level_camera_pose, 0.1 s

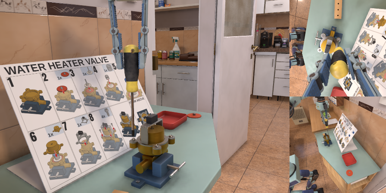R -31 43 532, 0 100 0, -100 0 5, 33. Base. Camera 1157, -1 23 97, 100 3 0
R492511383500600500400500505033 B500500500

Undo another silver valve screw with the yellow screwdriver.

R492511383500600500415500553023
